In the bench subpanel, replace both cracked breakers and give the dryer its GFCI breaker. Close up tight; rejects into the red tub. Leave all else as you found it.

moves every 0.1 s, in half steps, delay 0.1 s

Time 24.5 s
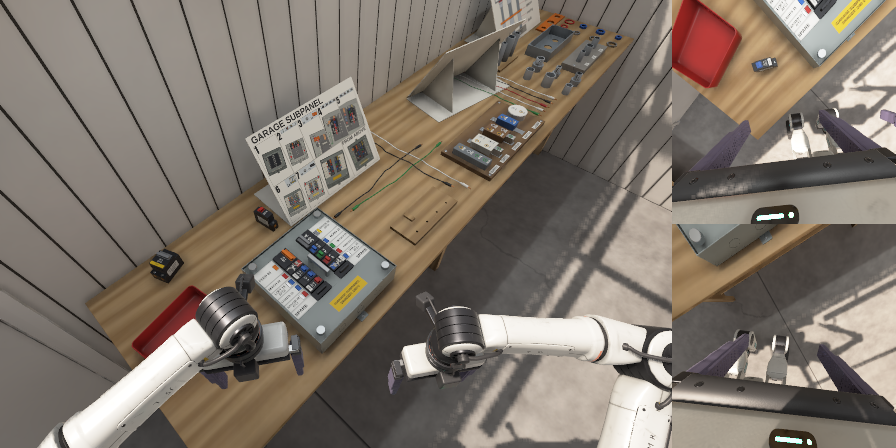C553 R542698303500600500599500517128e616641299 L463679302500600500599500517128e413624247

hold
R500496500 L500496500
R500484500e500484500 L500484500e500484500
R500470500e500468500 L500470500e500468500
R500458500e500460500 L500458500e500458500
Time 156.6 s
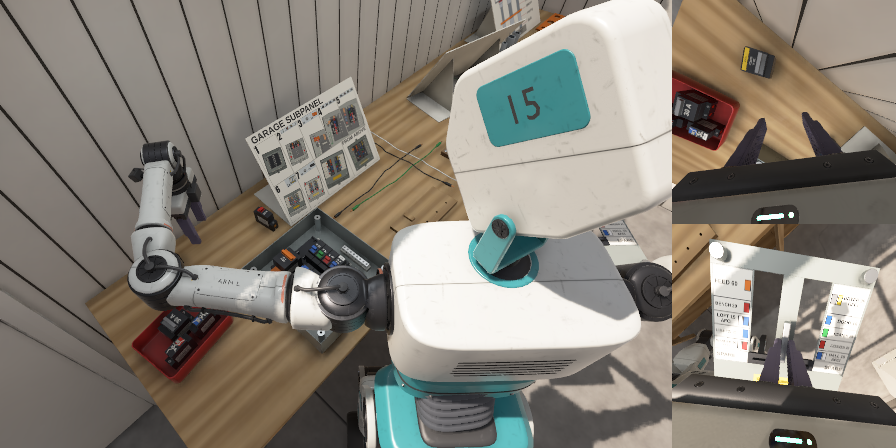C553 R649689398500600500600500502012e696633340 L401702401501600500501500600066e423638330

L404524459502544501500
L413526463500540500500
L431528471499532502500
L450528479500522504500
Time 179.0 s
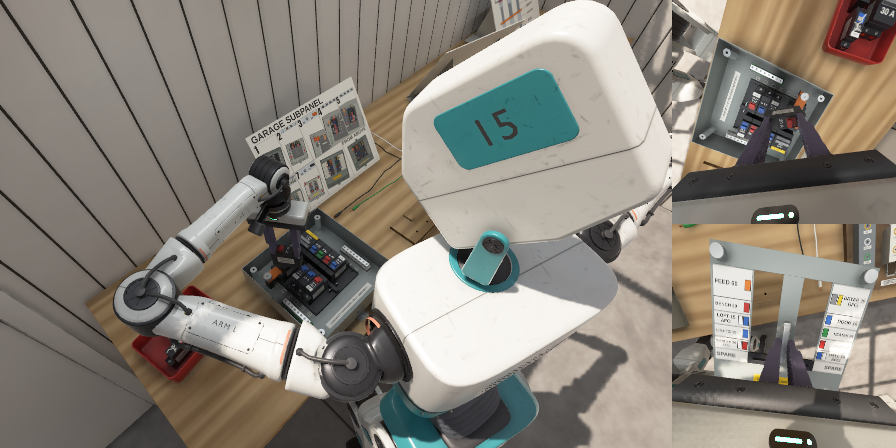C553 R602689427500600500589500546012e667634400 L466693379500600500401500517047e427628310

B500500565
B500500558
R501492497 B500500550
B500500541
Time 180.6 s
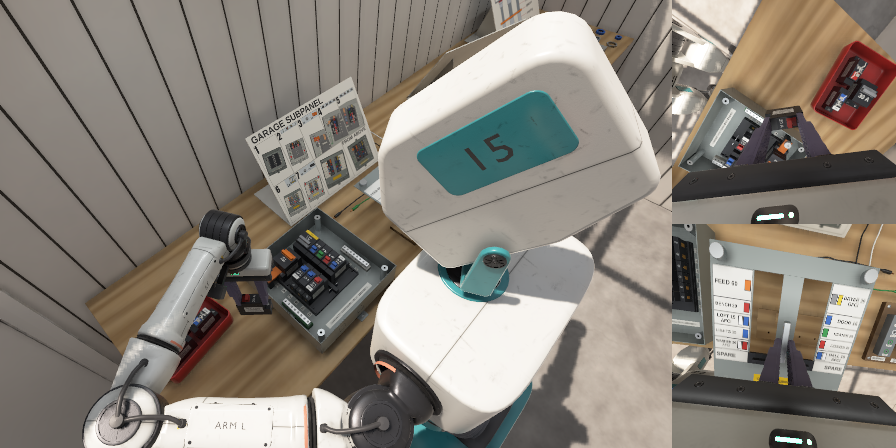C553 R561689434500600500569500572012e635634427 L450692347500600500400500504047e433628274

L525494549502592499500
L527494550502598499500e506498557
L527496550500598500500e508496556
L527496550501598502500e510500557
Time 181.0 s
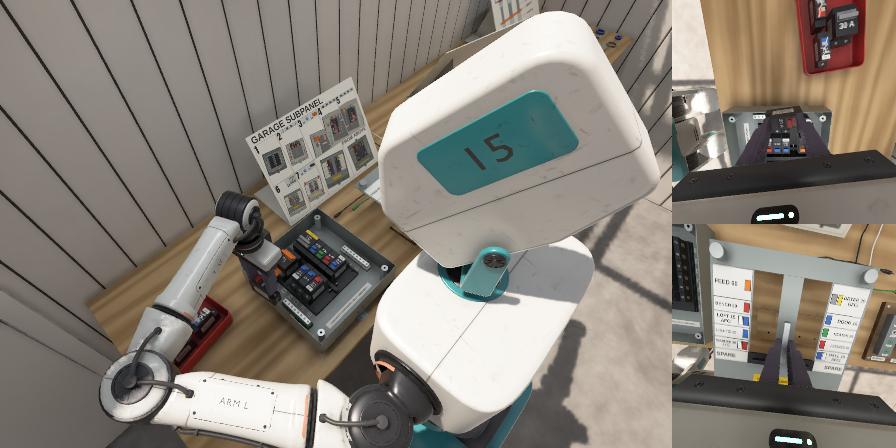C553 R561689434500600500569500572012e635634427 L456691357500600500424500566047e434628285

L527496550502600499500e512504555
L527496550502600499500e516498556
L527496550502598499500
L525496549501596502500
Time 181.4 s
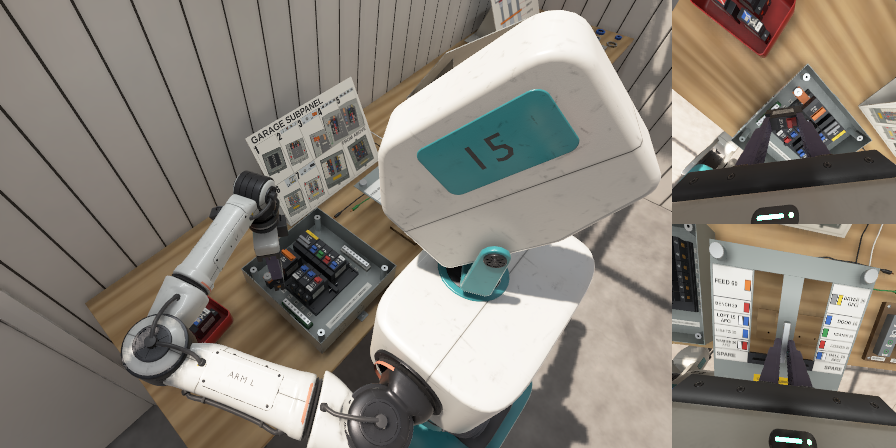C553 R561689434500600500569500572012e635634427 L462691369500600500490500600047e437628298

L524498547501592502500
L522508539502576499500
L517516529502558499500
L509526516500536500500
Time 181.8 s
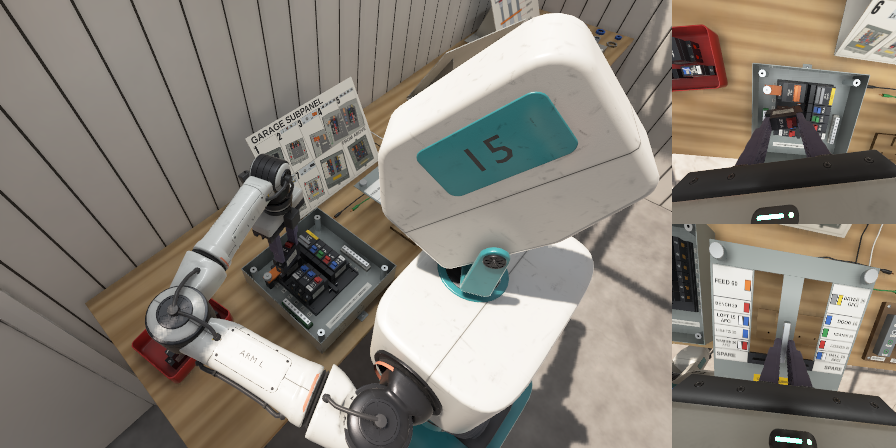C553 R561689434500600500569500572012e635634427 L467691379500600500554500584047e441630309

L504530507500518500500
L502526501
L500518500502502499500
hold
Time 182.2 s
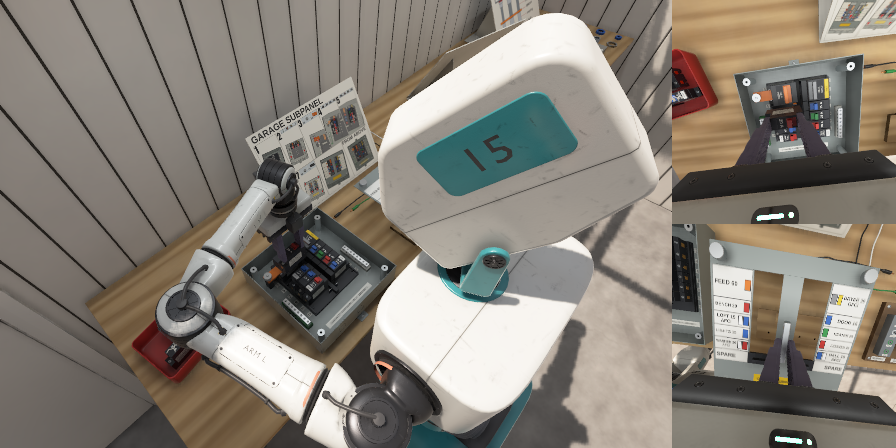C553 R561689434500600500569500572012e635634427 L469697382500600500568500573047e442633311

L499502498
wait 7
L502498499
hold
hold
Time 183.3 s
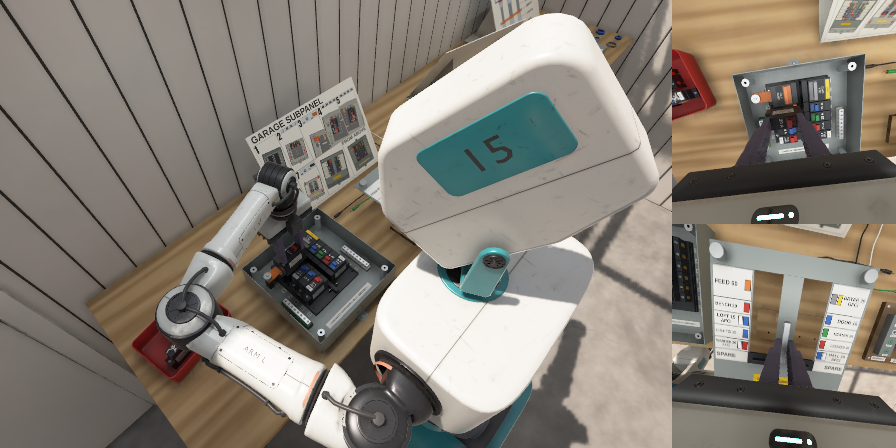C553 R561689434500600500569500572012e635634427 L468699382500600501569499573047e442634311

hold
L500500500
L500502500
L501506498
L501508496
L499512496
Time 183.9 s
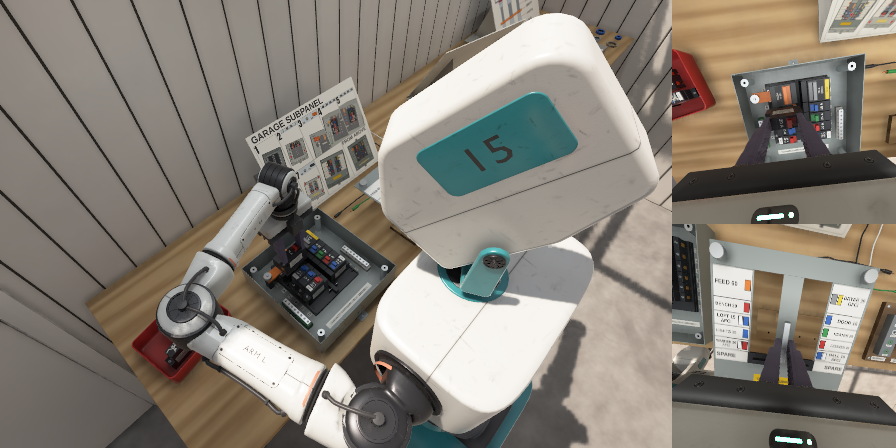C553 R561689434500600500569500572012e635634427 L469699382500600501569499573047e442634311

L499514498498500501500
L499518498
L500518500
L500516500
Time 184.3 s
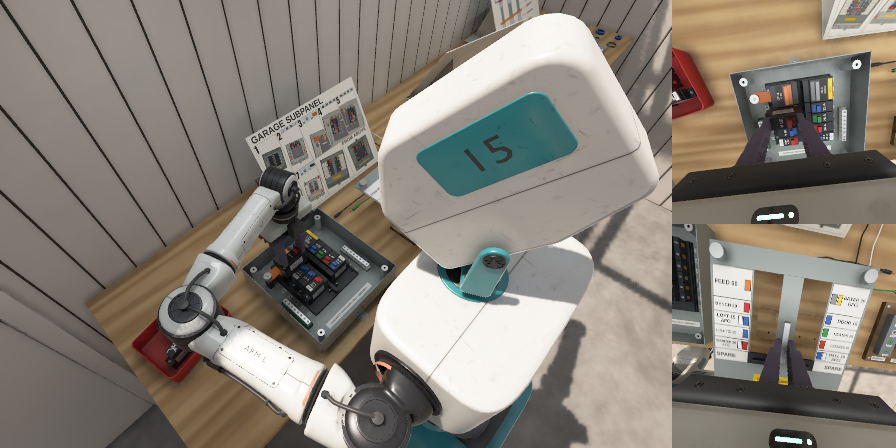C553 R561689434500600500569500572012e635634427 L469703381500600499569500573047e442636311

L499514498
L501512498
hold
L500502500
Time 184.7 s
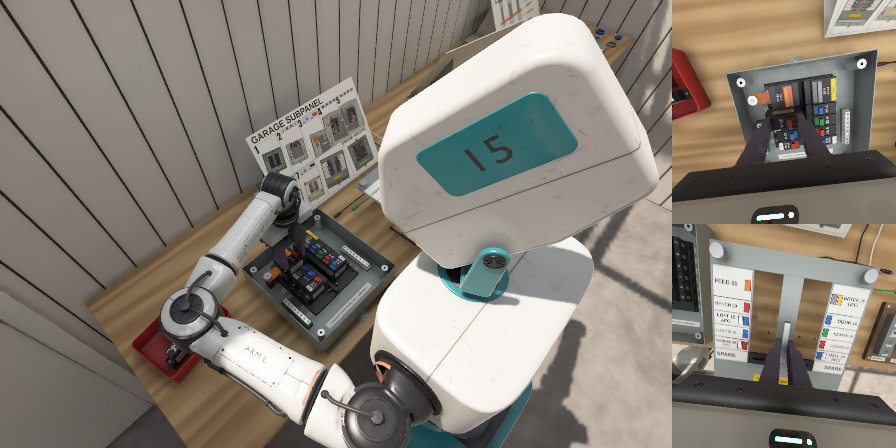C553 R561689434500600500569500572012e635634427 L469706381500600500569500573047e442637311

hold
hold
hold
L499500498
L499506498
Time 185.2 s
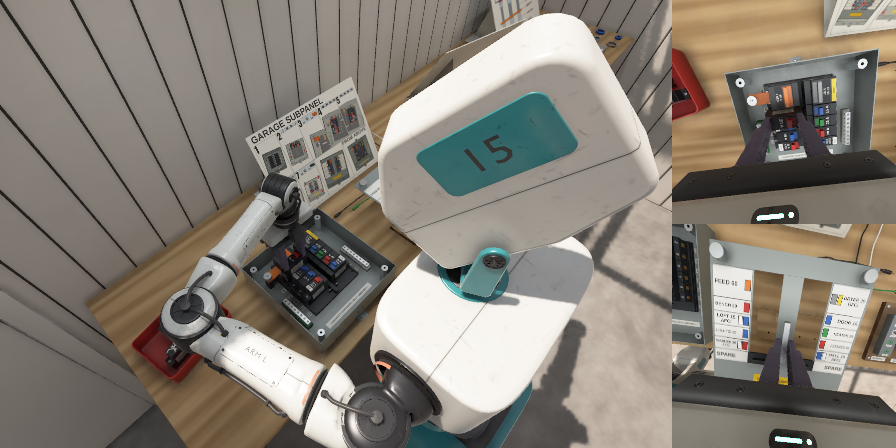C553 R561689434500600500569500572012e635634427 L469707382500600500569500573047e442638312

L499512498
L500516500
L500520500
L501524498
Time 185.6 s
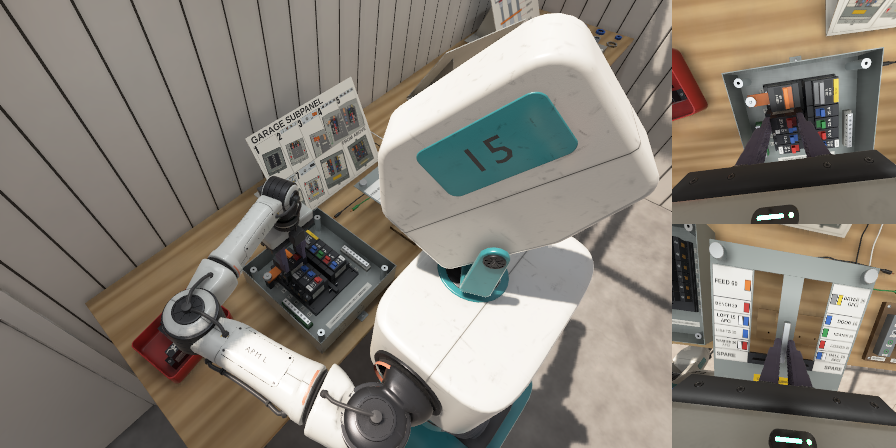C553 R561689434500600500569500572012e635634427 L469710382500600500569500573047e442639312

L501526498
L500524500
L499520498
L499514498
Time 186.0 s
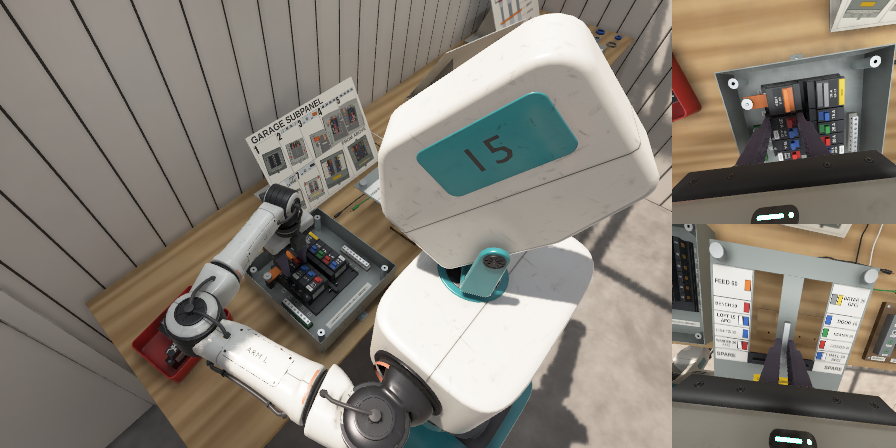C553 R561689434500600500569500572012e635634427 L469715382500600500568500573047e442642312

L499508498
L499504498
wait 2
L499508498
L499512498
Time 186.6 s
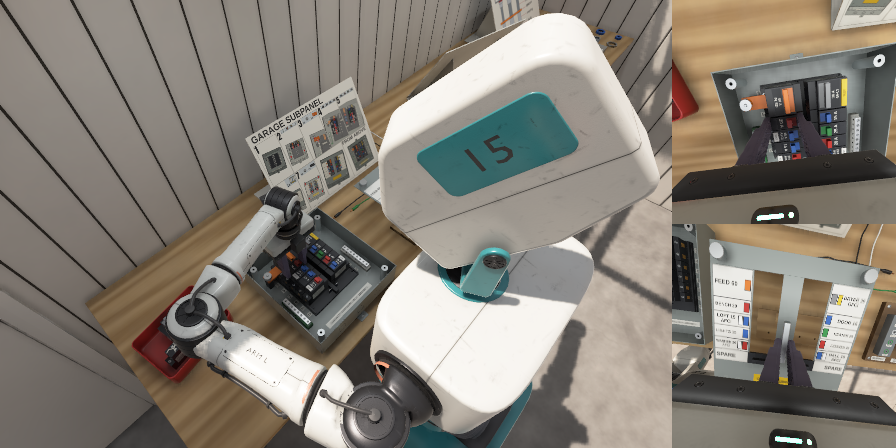C553 R561689434500600500569500572012e635634427 L469717382500600500569500573047e442643311

L499518498
L499524498
L499526498
L499528498500500500500
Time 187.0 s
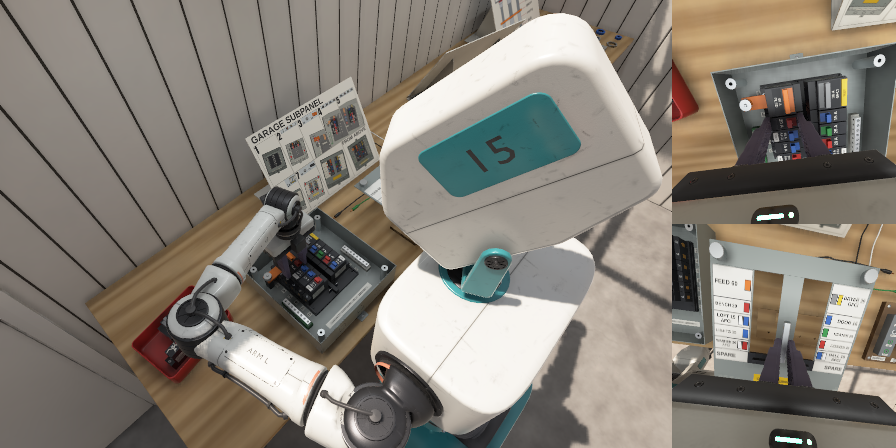C553 R561689434500600500569500572012e635634427 L469717382500600500569500573047e442643312

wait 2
L499520498
L499514498
L499506498
L499500498
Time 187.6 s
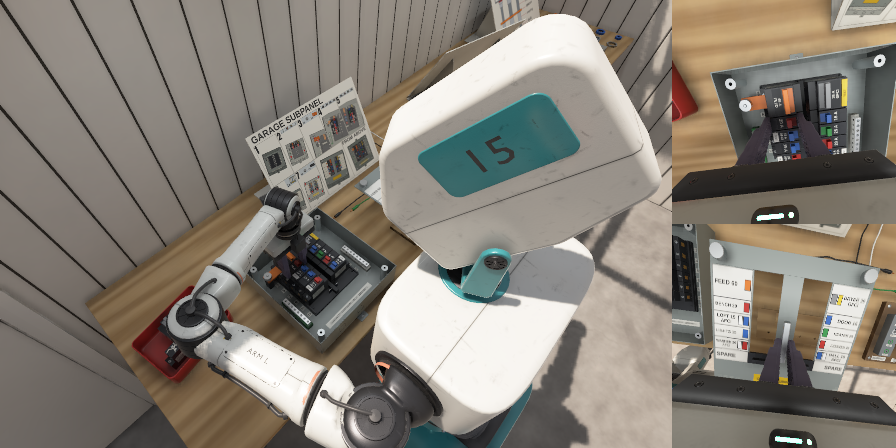C553 R561689434500600500569500572012e635634427 L469717382500600500569500573047e442643312

L499494498
L499492498
hold
hold
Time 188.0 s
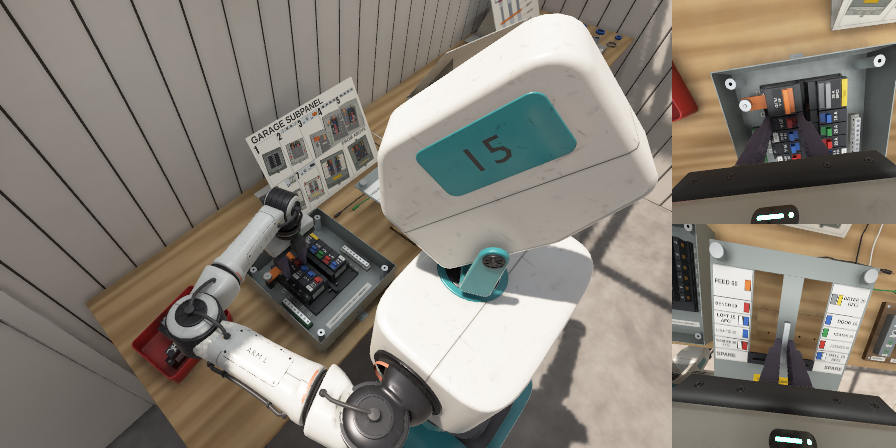C553 R561689434500600500569500572012e635634427 L469717382500600500569500573047e442643311

hold
L499494498
L499498498
hold
hold
L499500498500500500515
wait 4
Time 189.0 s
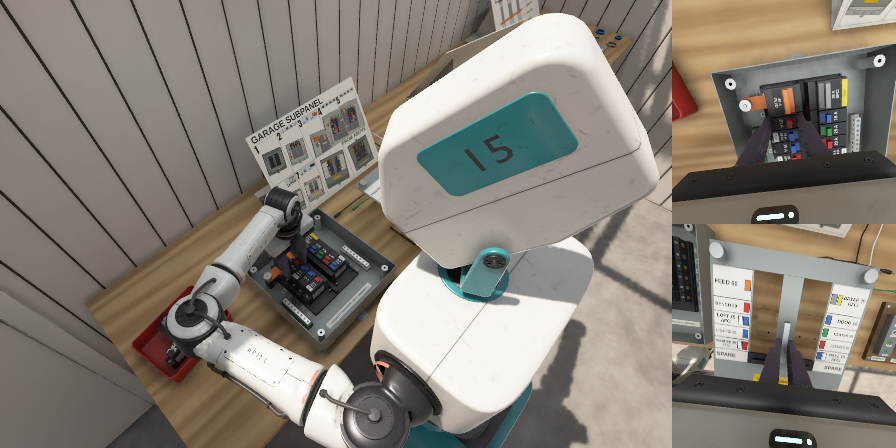C553 R561689434500600500569500572012e635634427 L469717382500600500569500573056e442643311

hold
hold
L502496499
L502492499
L500490500
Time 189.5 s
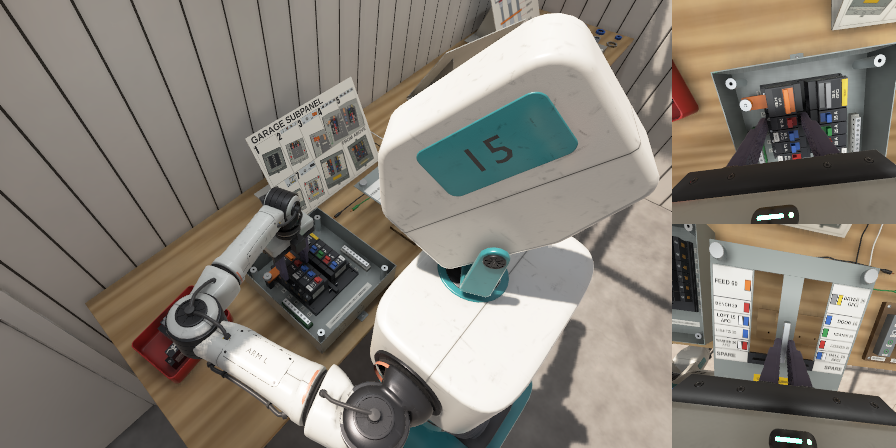C553 R561689434500600500569500572012e635634427 L469717382500600500568500573062e442643311

L499488498500494500500
L499484498500460500500
L499480498500424500500
L499478498500408500500
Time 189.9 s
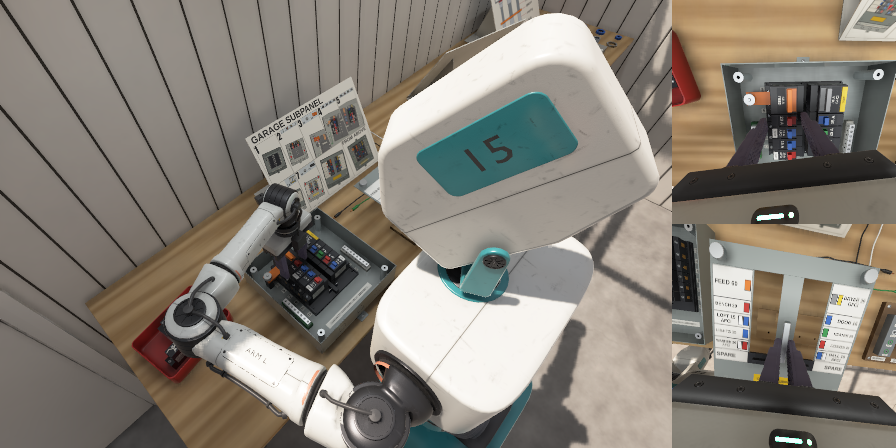C553 R561689434500600500569500572012e635634427 L469714382500600500552500586062e442642311

R499492498 L499476498500404500500e498484501
R491494492 L494476495501404502500e496482493
R479494483 L488476489501404502500e495484489
R462496469 L486476487500404500500e494484487
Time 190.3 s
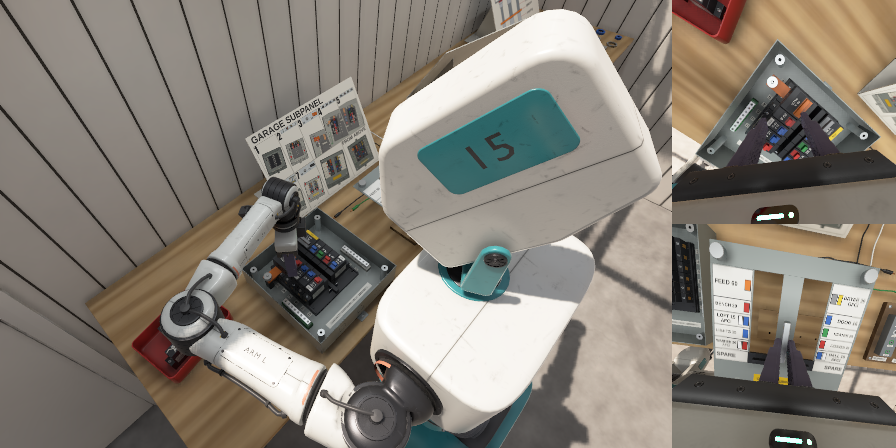C553 R560689434500600500569500572012e635633428 L468709381499600500491500600062e441639311

R447496459 L483476486500406500500
R431496449 L475478480500406500500
R421496442 L470480475502404499500
R415498437 L465484473502404499500
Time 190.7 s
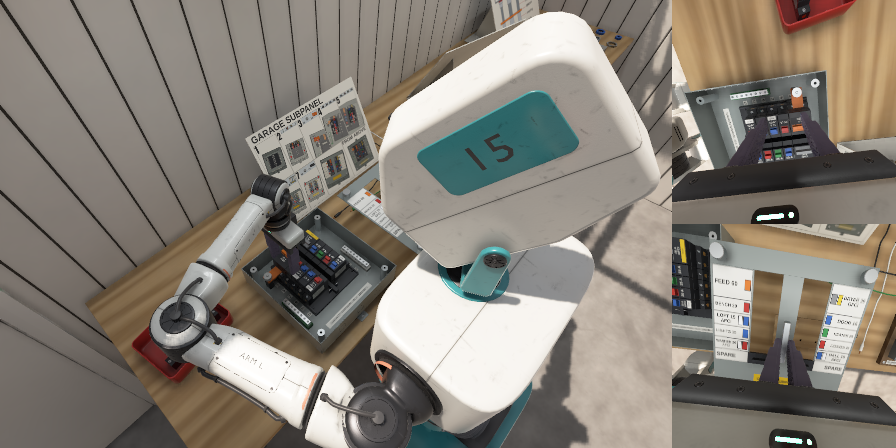C553 R547690424500600500570500572012e623630433 L463704377499600500421500562062e440636307

R415498437e399468519 L464484471500406500500
R416498439499496502500e399470510 L461486467500406500500
R416498439e395478503 L458488464500406500500
R417498437e393482496 L456488463500404500500
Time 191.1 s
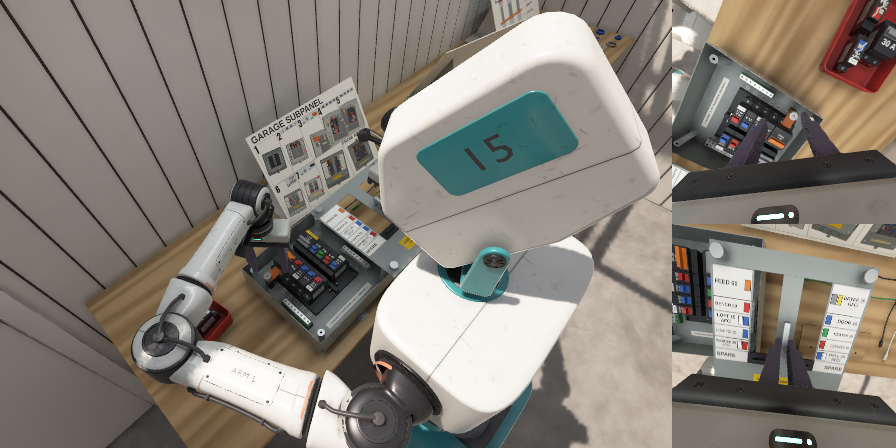C553 R528691410500600500569500573012e601624438 L455700371500600500400500494062e437634299

R416498439e395486489 L454488463500404500500
R416498439e394484479 L456488463500406500500
R416498439 L456490463500406500500
R416496439 L456490463499406502500
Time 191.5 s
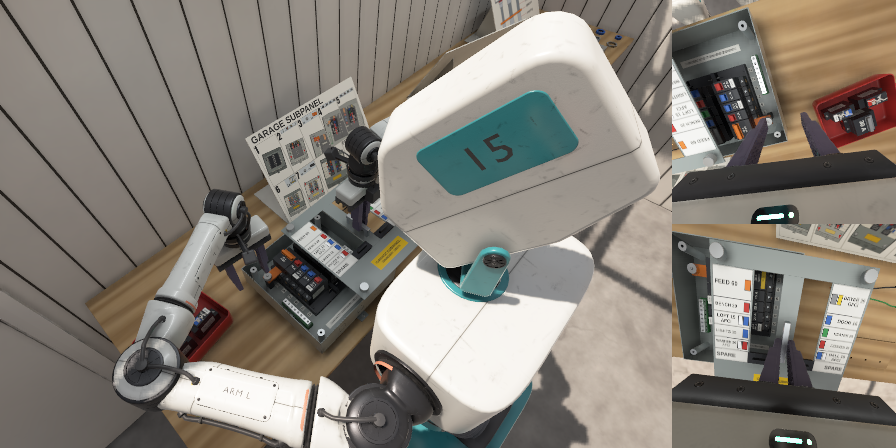C553 R512692399500600500569500573012e577621436 L446698364500600500423500436062e434633289

R418498440501498502500 L456488463499406502500
R424502445 L460488468500404500500
R434508452 L465490473500404500500
R450516464 L469492473500406500500e500490477
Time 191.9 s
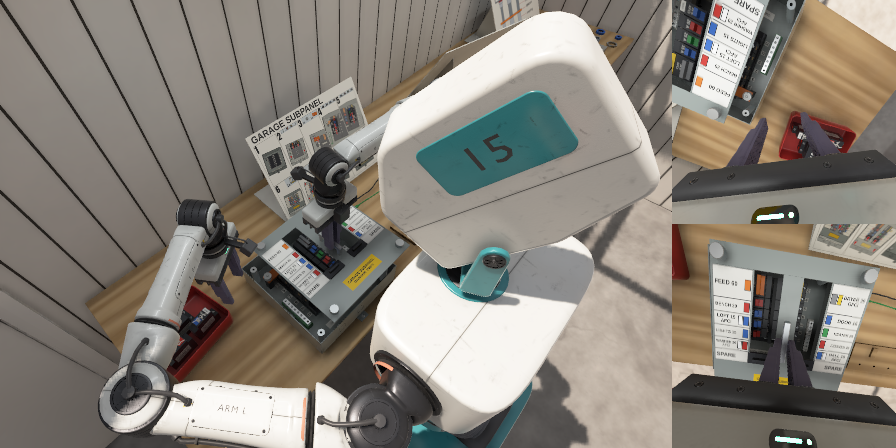C553 R492694384501600500568500573012e556621428 L435696355500600500495500400062e433632281

R467524478 L472492475501406502500
R483528490 L477492479501406502500
R493528498 L483496486500406500500
R500520500e495504497 L487498489500404500500
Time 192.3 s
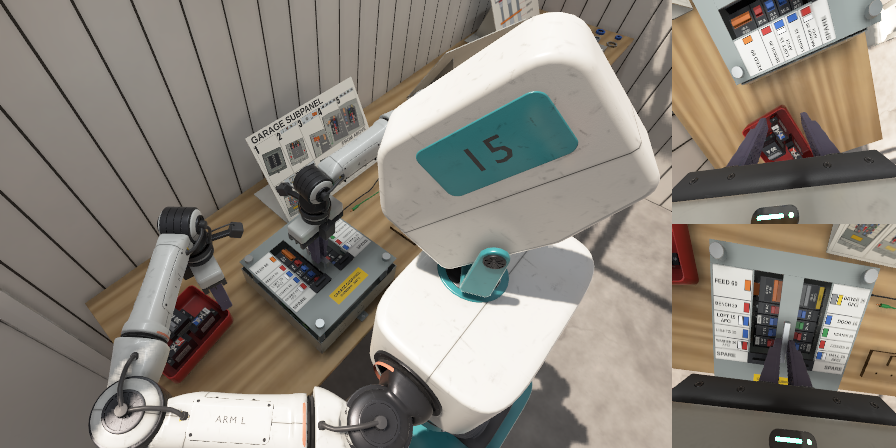C553 R486701380500600500568500573012e547624423 L430694351500600500562500421062e433630276

R501510502 L489496491500410500500
R500500500 L494496493500446500500
L499498498500482500500
R502494499
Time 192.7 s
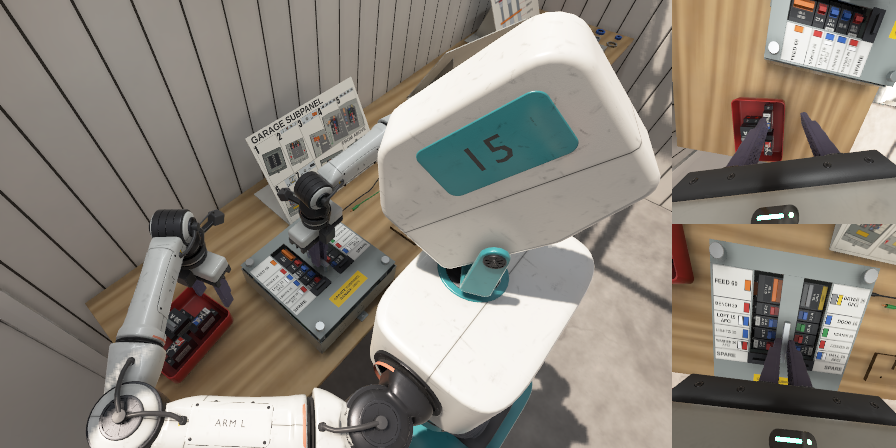C553 R486705380500600500568500573012e547626423 L428694349500600500593500462062e433630274

hold
hold
R500492500
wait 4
R502496499
R502500499
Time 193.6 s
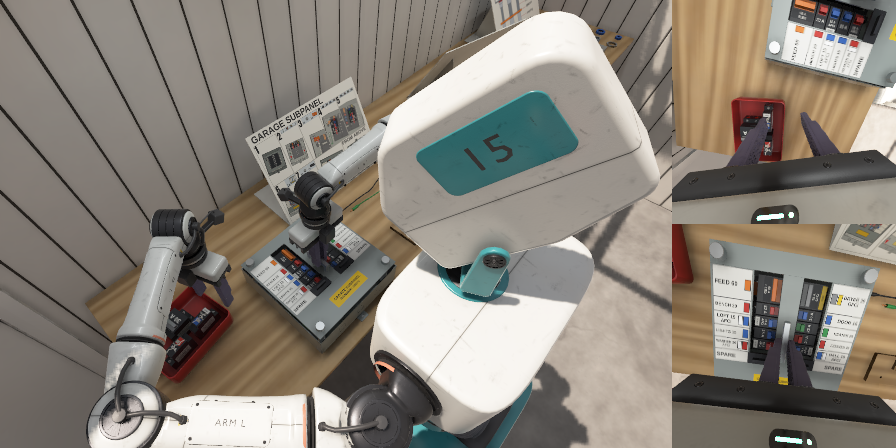C553 R486705380500600500568500573012e547626423 L428694349500600500593500463062e433630274

R502502499
R500506500
R500508500502502499500
R500510500
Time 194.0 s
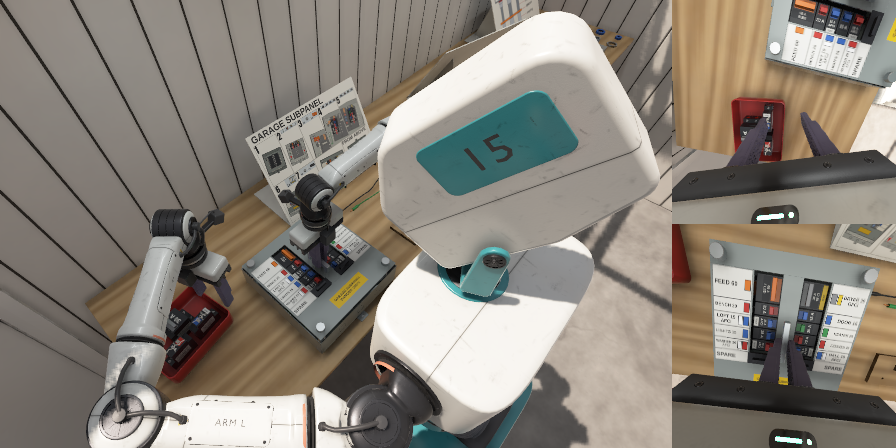C553 R486707380500600500568500573012e547627423 L428694349500600500593500463062e433630274

R500508500
R502506499
R502506499
R502506499
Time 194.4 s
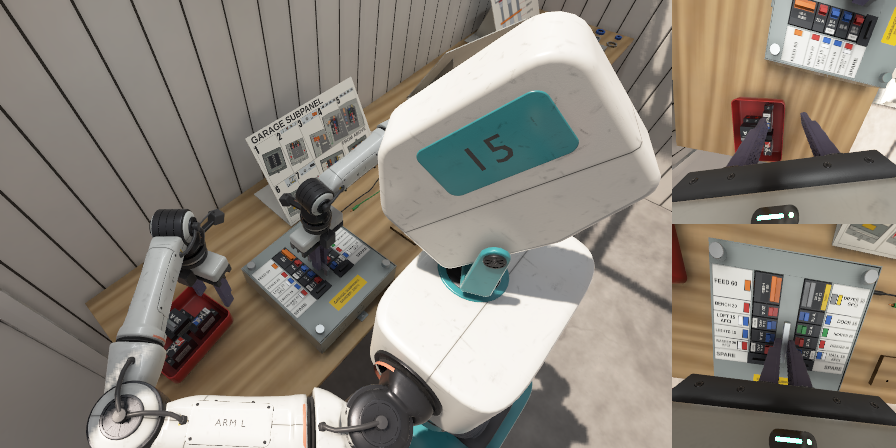C553 R486710380499600500569500573012e546628423 L428694349500600500593500463062e433630274

hold
R502502499503500497500
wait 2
R502500499
R502498499
R502492499
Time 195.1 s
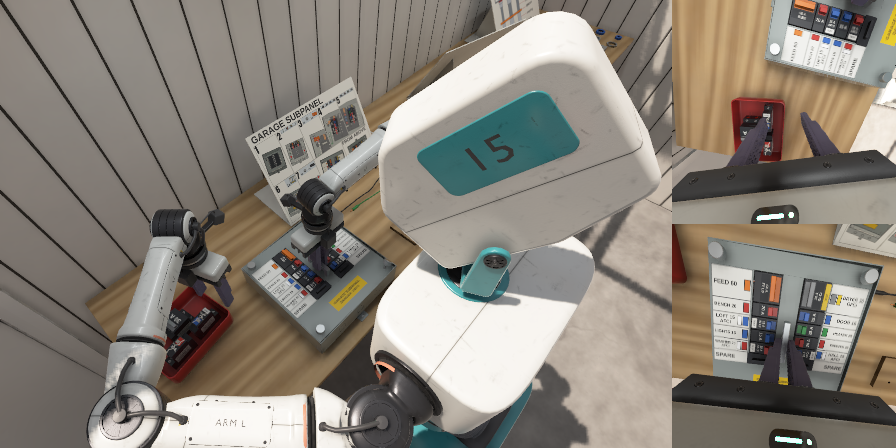C553 R486711380499600499569501573012e547629423 L428694349500600500593500463062e433630274

R502484499
R500476500
R498472499
R499468496
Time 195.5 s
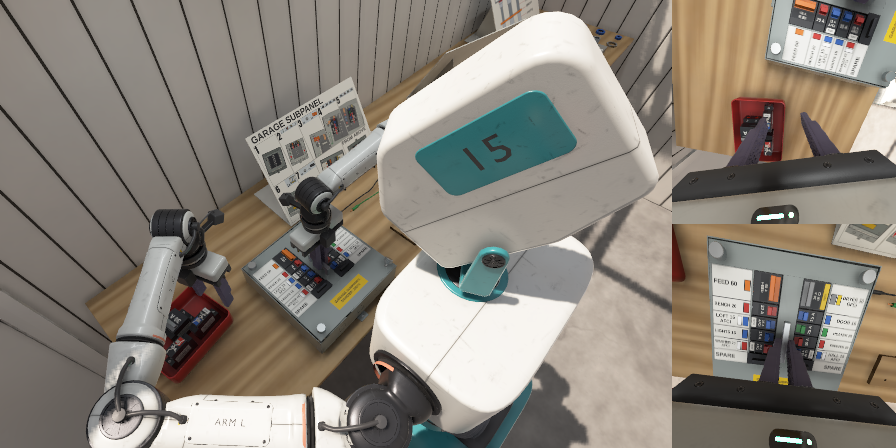C553 R486709380501600499568500573012e546628423 L428694349500600500593500463062e433630274

R499468496
R499476498
R499484502
hold
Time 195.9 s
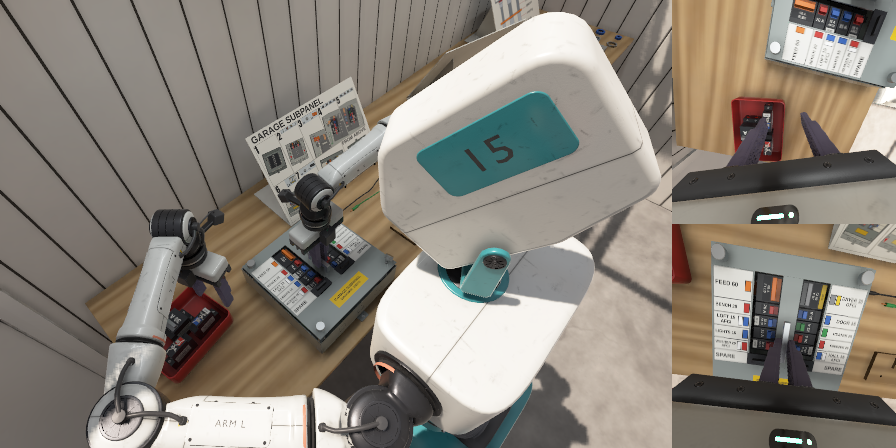C553 R486705380500600501568499573012e546626423 L428694349500600500593500463062e433630274

hold
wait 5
R499494498
R499496498501500502500
R501498498503500503500
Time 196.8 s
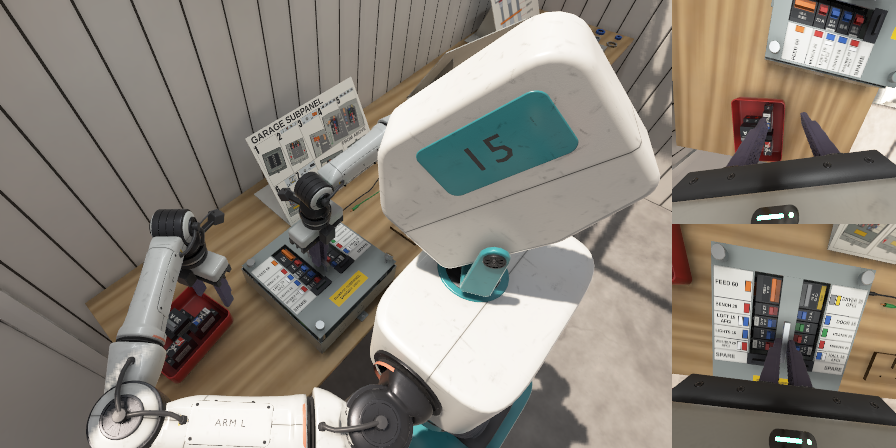C553 R486705380500600501569500573012e546626423 L428694349500600500593500463062e433630274

R502498499
R500500500502498501500
R500502500502498501500
R500504500502500501500
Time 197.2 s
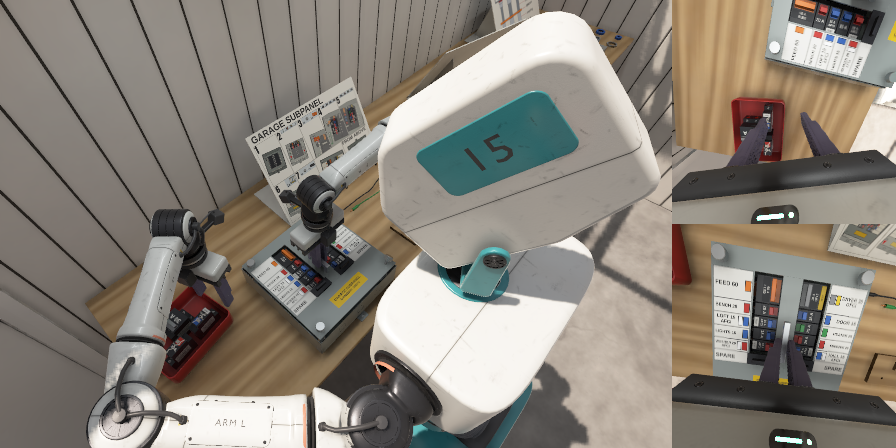C553 R486706380498600503568499573012e546626423 L428694349500600500593500463062e433630274

R500502500
hold
R501496498
hold
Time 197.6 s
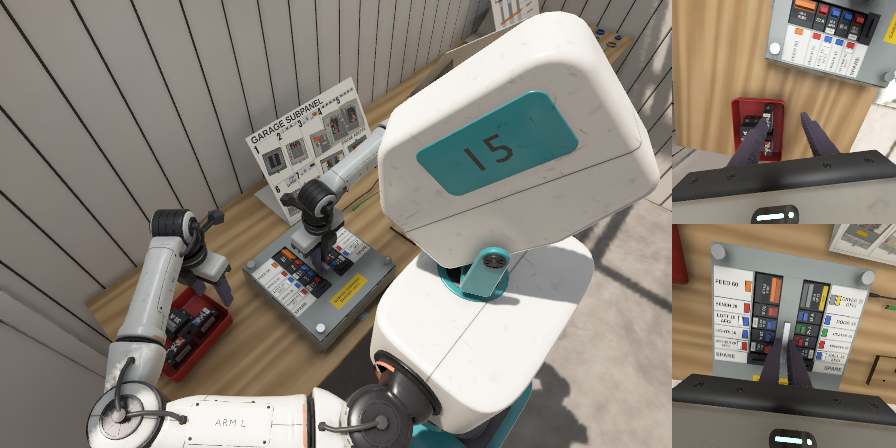C553 R486708380498600504568499573012e546627423 L428694349500600500593500463062e433630274

hold
R500492500
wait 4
R500494500
R501494502
hold
hold
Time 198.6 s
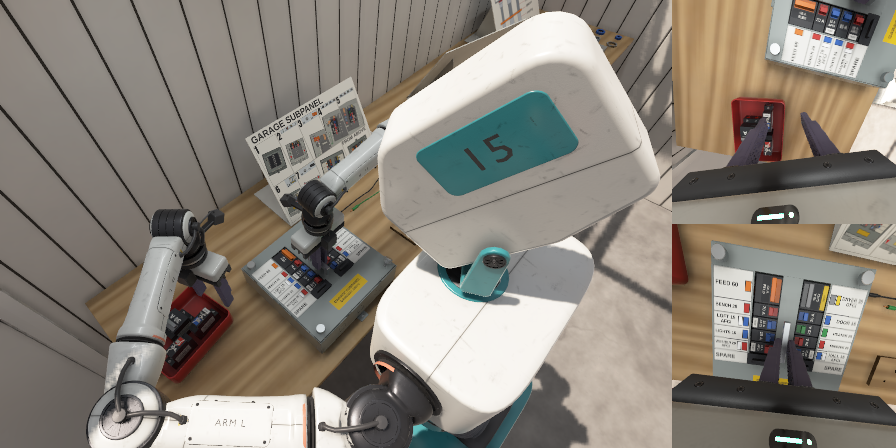C553 R486709380498600504568499573012e546627423 L428694349500600500593500463062e433630274

hold
hold
R501494498
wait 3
R500492500
hold
hold
R500494500
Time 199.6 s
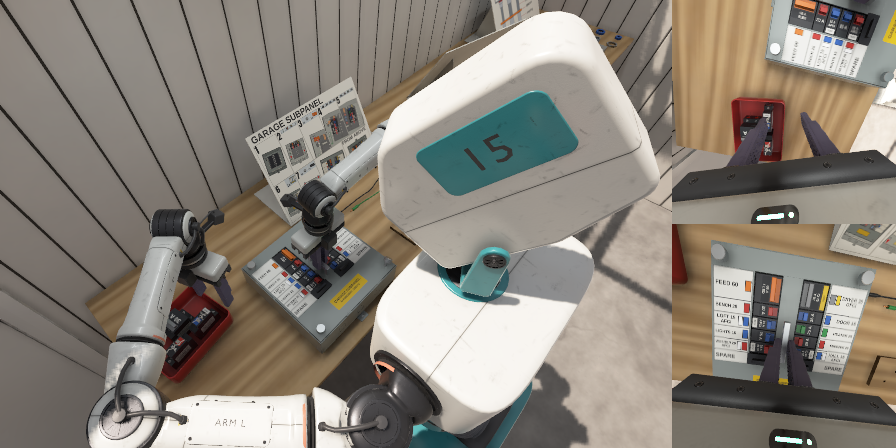C553 R486709380498600504568499573012e546627423 L428694349500600500593500463062e433630274

hold
R500496500
R500496500
R501498498
R501500498
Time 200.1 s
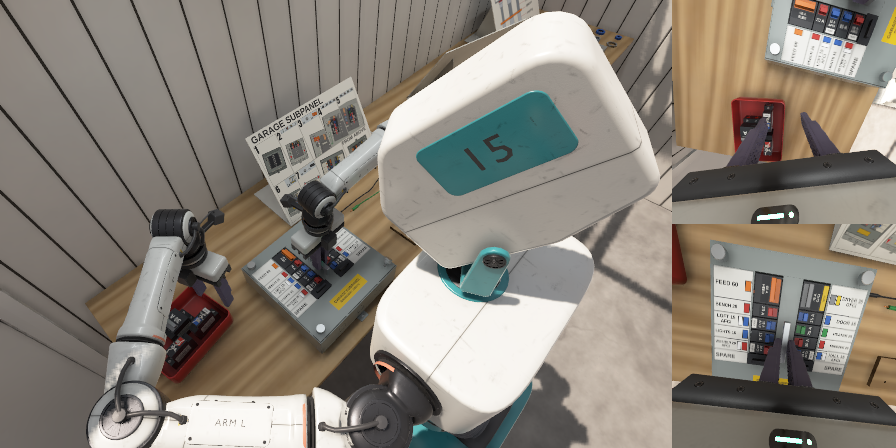C553 R486710380498600504568499573012e546627423 L428694349500600500593500463062e433630274

R502500499
R500498500
R500498500
hold
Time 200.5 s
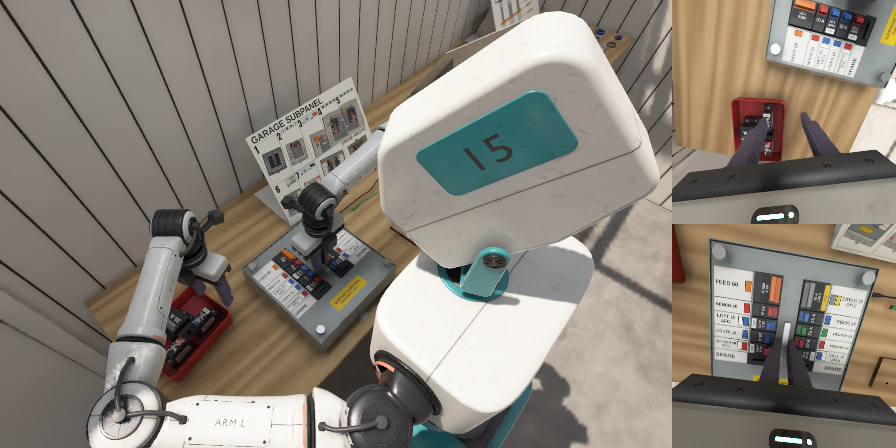C553 R486711380497600503568499573012e546628423 L428694349500600500593500463062e433630274

R502498499
hold
hold
hold
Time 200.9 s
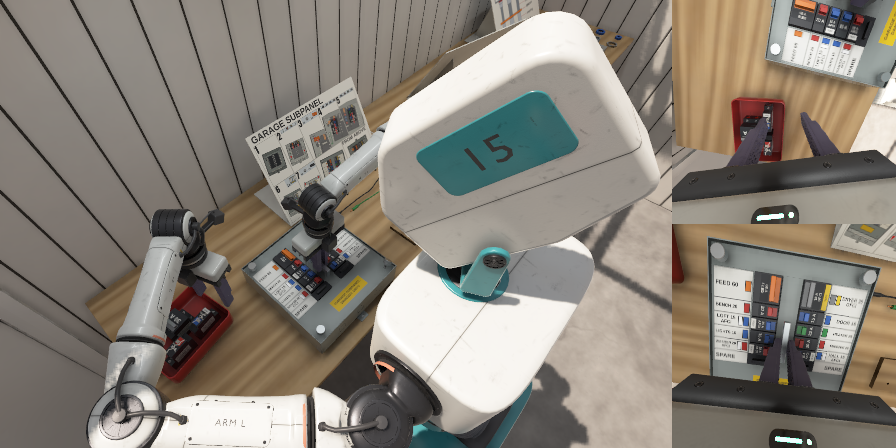C553 R486711380498600503568499573012e546629423 L428694349500600500593500463062e433630274

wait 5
R500500500500500500522
hold
hold
hold
hold
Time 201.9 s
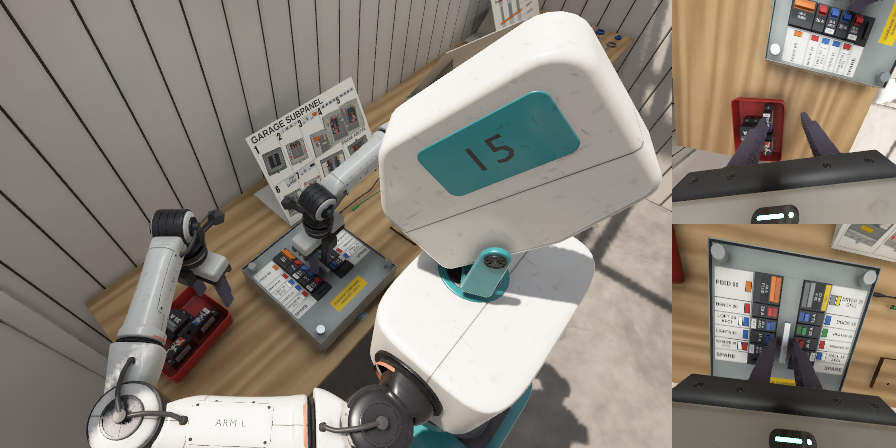C553 R486711380497600503568499573029e546629423 L428694349500600500593500463062e433630274

hold
R500498500 L500500500
R500492500
R502484499500502500500
R508478500500506500500
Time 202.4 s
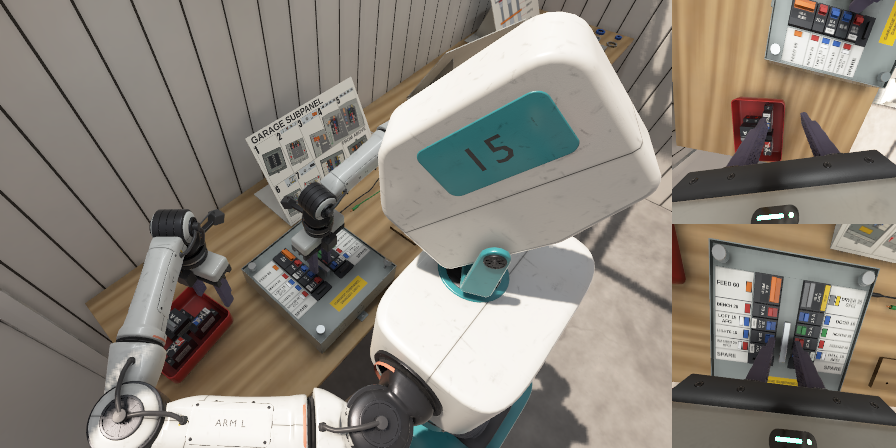C553 R486710380497600503568499573034e546628423 L428694349500600500593500463062e433630274

R520474503497514497500
R533476505494526495500
R548482507492540494500e535484521
R564492506487554491500
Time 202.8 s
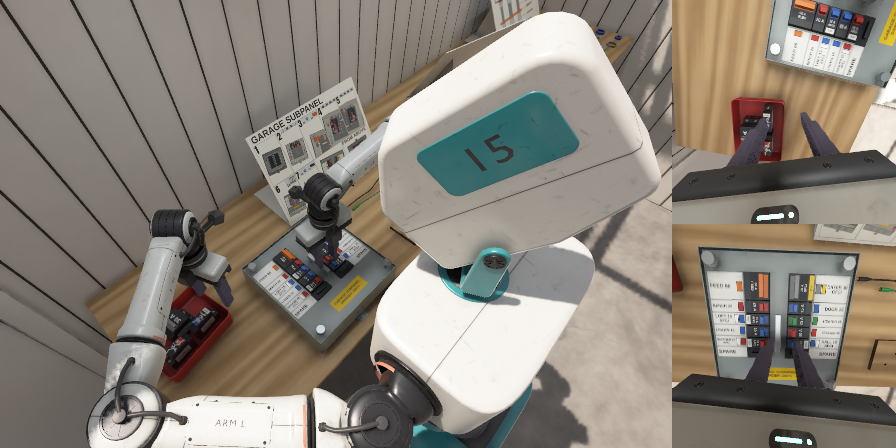C553 R491705381500600501579500562034e549626425 L428694349500600500593500463062e433630274

R571498509483562492500
R575500507481564493500
R575502507482566495500
R573502508482566497500
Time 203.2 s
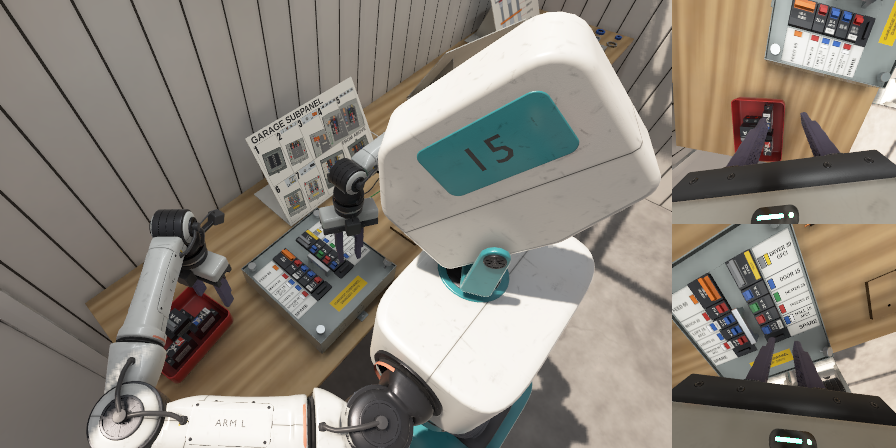C553 R507705382502599488598501519034e564625433 L428694349500600500593500463062e433630274

R572502510481566499500e612510528
R572500510482566501500e625510520
R567502510484562503500e628516511
R559506508485556504500e620520499
